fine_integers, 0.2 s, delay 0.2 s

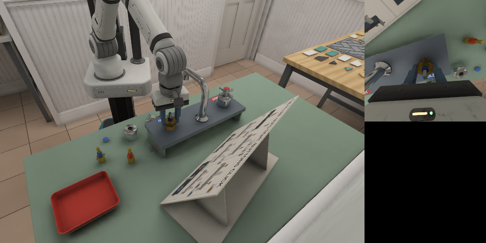R 576 268 929, 0 0 -100, 22 -98 0, 39. Camera 1096 201 1414, -72 15 -68, 16 99 5
57633,26794,92909,31209,3496,-15,3919

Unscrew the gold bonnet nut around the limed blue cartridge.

57647,26798,92884,31205,3513,-8,81
